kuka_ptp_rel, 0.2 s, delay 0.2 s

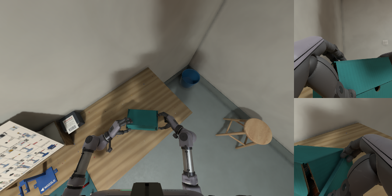R joints -26 -2 117 50 -53 -6, 331 -92 76, 2 75 -66, 100 4 8, 77, tips 15 1 125, 25 92 125, 5 93 125, -11 40 66, -27 38 60. L joints -29 20 105 125 -49 -81, 298 118 113, 27 -84 -48, -68 18 -71, 58, tips 14 -10 124, 24 -81 125, 5 -85 125, -11 -40 66, -27 -38 59. Torso joints 684. Base. Head 0 69. Camera 216 0 851, 36 0 -93, 0 -100 0

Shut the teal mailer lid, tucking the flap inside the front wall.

R: PTP_REL {A1 -0.08, A2 -0.03, A3 0.06, A4 -0.01, A5 -0.01, A6 -0.01}
R: GRIP(73.8)
L: PTP_REL {A1 -1.42, A2 -0.28, A3 0.27, A4 -2.81, A5 1.40, A6 2.68}
L: GRIP(37.1)
L: SET_thumb({thumb_x -1.3, thumb_y 9.6, thumb_z 1.5})
L: SET_index({index_x 1.0, index_y -3.8, index_z -0.6})
L: SET_middle({middle_x 0.0, middle_y -3.9, middle_z 0.0})
L: SET_ring({ring_x 0.0, ring_y 0.0, ring_z -2.4})
L: SET_little({little_x -0.1, little_y 0.0, little_z -1.4})
